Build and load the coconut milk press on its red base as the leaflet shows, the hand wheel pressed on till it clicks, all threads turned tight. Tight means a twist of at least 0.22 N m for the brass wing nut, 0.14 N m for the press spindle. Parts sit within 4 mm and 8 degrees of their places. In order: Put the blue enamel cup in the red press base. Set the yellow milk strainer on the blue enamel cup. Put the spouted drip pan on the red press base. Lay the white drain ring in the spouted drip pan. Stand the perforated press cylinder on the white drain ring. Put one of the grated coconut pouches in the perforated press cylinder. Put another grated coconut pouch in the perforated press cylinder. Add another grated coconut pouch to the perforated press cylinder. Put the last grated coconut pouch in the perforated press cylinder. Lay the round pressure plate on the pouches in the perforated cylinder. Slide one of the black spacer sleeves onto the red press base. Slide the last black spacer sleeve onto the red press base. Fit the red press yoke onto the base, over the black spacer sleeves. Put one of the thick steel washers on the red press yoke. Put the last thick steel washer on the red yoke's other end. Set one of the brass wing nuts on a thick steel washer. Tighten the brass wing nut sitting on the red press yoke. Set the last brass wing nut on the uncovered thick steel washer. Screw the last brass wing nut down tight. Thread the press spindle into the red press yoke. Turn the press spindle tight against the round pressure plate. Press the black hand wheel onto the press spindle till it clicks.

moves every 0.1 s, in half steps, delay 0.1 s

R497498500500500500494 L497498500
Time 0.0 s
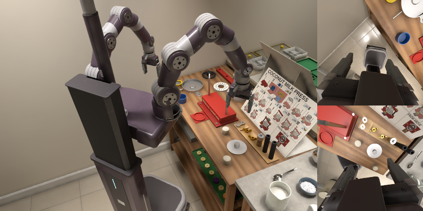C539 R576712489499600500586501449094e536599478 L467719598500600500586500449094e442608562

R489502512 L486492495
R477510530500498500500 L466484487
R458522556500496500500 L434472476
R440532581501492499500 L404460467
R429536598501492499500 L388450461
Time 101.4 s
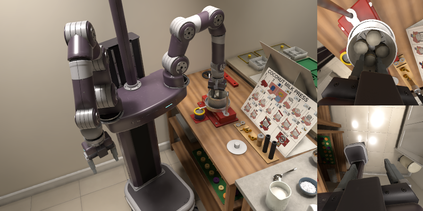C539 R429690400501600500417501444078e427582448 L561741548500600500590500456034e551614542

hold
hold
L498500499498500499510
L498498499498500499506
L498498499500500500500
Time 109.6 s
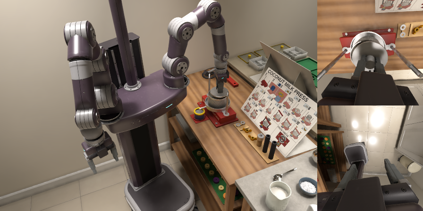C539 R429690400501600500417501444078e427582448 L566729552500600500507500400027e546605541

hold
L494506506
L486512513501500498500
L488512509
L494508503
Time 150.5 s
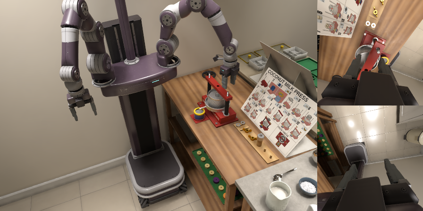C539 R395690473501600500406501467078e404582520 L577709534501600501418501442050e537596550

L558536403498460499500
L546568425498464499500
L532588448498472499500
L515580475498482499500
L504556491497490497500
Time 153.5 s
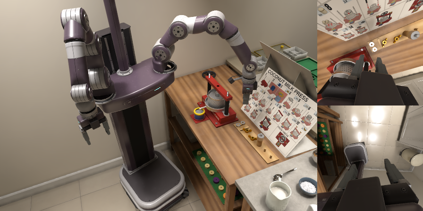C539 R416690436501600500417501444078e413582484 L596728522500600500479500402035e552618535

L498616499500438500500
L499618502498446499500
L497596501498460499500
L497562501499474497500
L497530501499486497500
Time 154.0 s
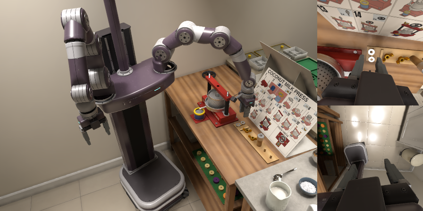C539 R416690436501600500417501444078e413582484 L596753522499600500527500404035e559637533

hold
hold
hold
L501512498
L503528495
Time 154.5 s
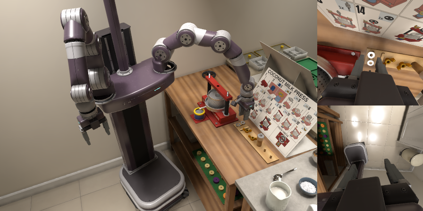C539 R416690436501600500417501444078e413582484 L596758522500600500533500406035e560641533

L503538495
L501536498
L500528500
L497518501
L497508501
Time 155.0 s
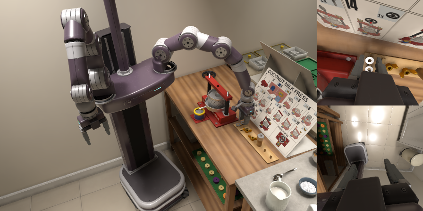C539 R416690436501600500417501444078e413582484 L596766521499600500533500405035e561649532

hold
hold
hold
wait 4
L497496501501502498465
hold
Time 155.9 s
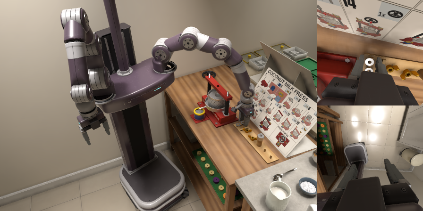C539 R416690436500600500417501444078e413582484 L596767521500600500533500405035e561650532

L497498501500500500500
hold
L499486502
L499464502
L496432503
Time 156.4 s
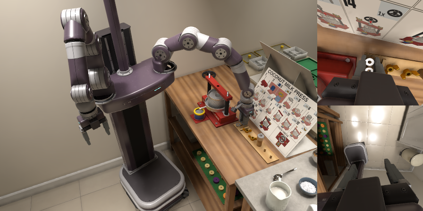C539 R416690436500600500417501444078e413582484 L596767521500600500532500405025e561649532

L495400504
L494384522
L489386551
L485402581
L482420602
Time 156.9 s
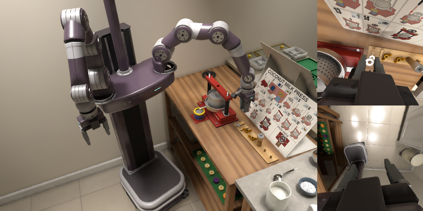C539 R416690436500600500417501444078e413582484 L595743526501600500532499405025e557627536

L477432611
L467438612
L454440607
L439438601
L423438592
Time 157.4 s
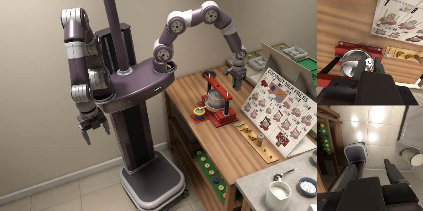C539 R416690436500600500417501444078e413582484 L588725553501600499532499405025e548610553

L411440581
L405444571
L404446565
L419464551
L447494532
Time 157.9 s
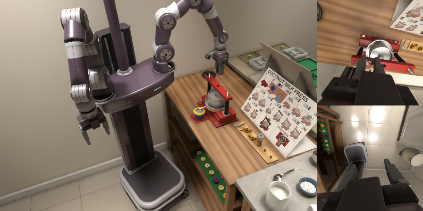C539 R416690436500600500417501444078e413582484 L567710573501600499532499405025e529594564

L475510516
L493510505
hold
hold
hold
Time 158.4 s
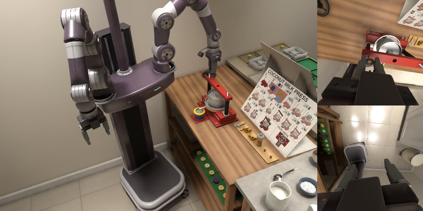C539 R416690436500600500417501444078e413582484 L560710578500600500532500405025e525593566

L492504502501498498500
L487512507
L484514507499500497500
L485512506
L491510504501500498500
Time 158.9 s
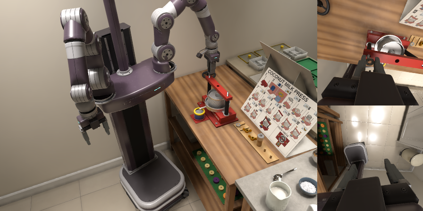C539 R416690436501600500417501444078e413582484 L558712579501600500533499405025e525594567

L496508503
L498508499
L498510499
hold
hold
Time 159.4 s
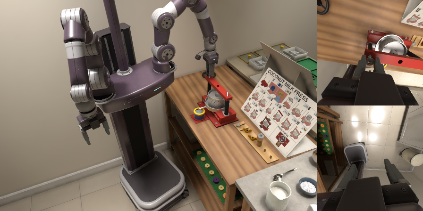C539 R416690436501600500417501444078e413582484 L557715579502600500533500405025e526595567

L500498500
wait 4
L501500498
hold
hold
hold
L500506500
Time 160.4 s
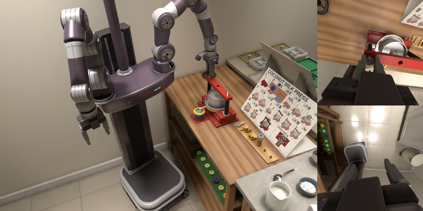C539 R416690436501600500417501444078e413582484 L557715579502600500533500405025e527595567

L500512500
L500516500
L500518500
L500518500
L500514500
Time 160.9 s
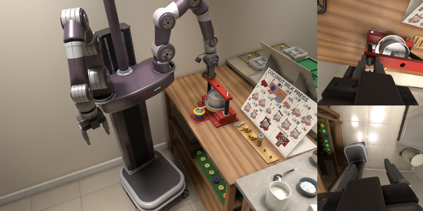C539 R416690436501600500417501444078e413582484 L557719579502600500533500405025e529598568

hold
hold
hold
L498500499500500500510
hold
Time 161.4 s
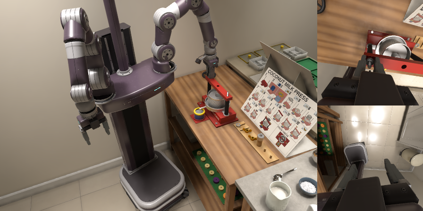C539 R416690436501600500417501444078e413582484 L557721579502600500533500405026e530599569

hold
L500498500
L500486500
L499466497
L501448478502496497500
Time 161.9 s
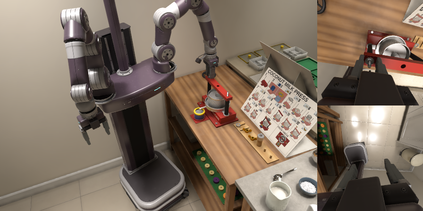C539 R416690436501600500417501444078e413582484 L557719579502600500533500406035e530598569

L508438445502490492500
L518446411503480490500
L530466389503470490500
L538484379502464492500
L543492378501462494500
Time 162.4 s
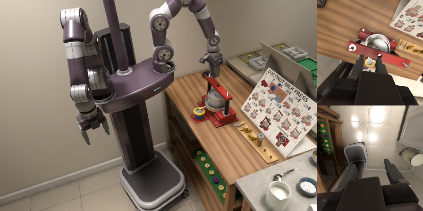C539 R416690436501600500417501444078e413582484 L562707560509600505548500412035e521590557

L543494378500462496500
L542496377500460496500
L541498378501460494500
L542500379501460494500
L546522390502460497500
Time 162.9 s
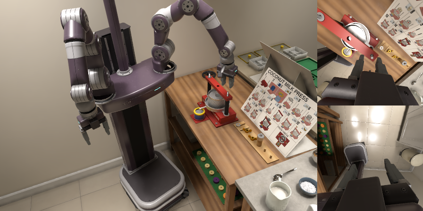C539 R416690436501600500417501444078e413582484 L573706529510599512576500435035e526594540

L549556408502460497500
L548590435502458497500
L544610458503454495500
L541618477503454495500
L537622491505452496500
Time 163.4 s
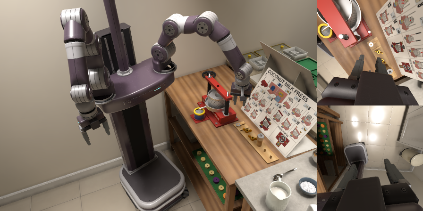C539 R416690436501600500417501444078e413582484 L585725510506598520595501469035e541613523

L527622506505454496500
L511618522505458496500
L499598531504468497500
L489568533501478498500
L486536524499488497500
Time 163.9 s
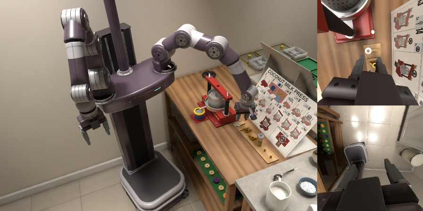C539 R416690436501600500417501444078e413582484 L589754514498597526600501504035e553641519

L490514513
L498502503501500498500
hold
hold
L497514505
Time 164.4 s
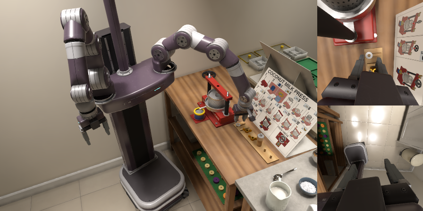C539 R416690436501600500417501444078e413582484 L588757516498596526600500507035e554644520

L495528509
L495538513
L498536512
L497530510
L497518505
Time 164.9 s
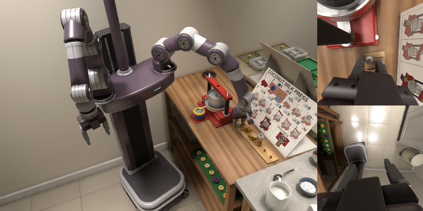C539 R416690436501600500417501444078e413582484 L588765518498596526600500507035e555650520

L499508502498502499500
hold
L497498501500500500500
hold
hold
L499498502500500500465
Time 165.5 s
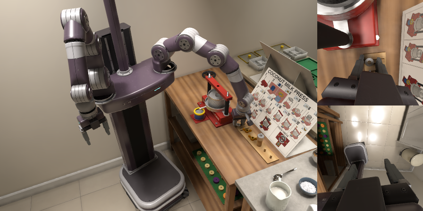C539 R416690436501600500417501444078e413582484 L588767519498597526600500507035e555652520

hold
hold
hold
L498494499
L497476496
L499452490498500499500
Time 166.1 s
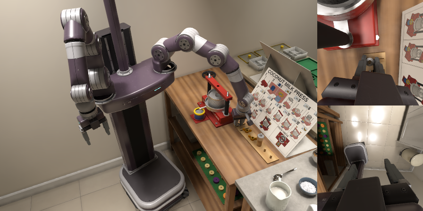C539 R416690436500600500417501444078e413582484 L588766519498597526600500507023e555652520

L499420474497502501500
L499394461496506500500
L495378463493526501500
L492372477492550502500
L489370496490568506500
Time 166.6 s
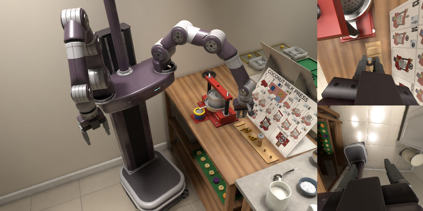C539 R416690436500600500417501444078e413582484 L587742511503598521600499493023e550633519

L484370512490578506500
L477378533492582507500
L469390551494582506500
L464418572504572500500
L462448584513556489500
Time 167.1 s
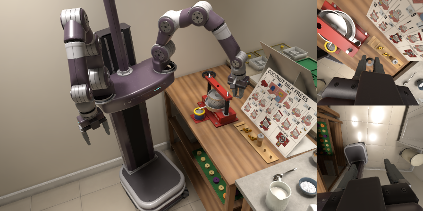C539 R416690436500600500417501444078e413582484 L582711518511599509572498430023e536604531

L472488567515532485500
L484516537513512489500
L495520513
hold
hold
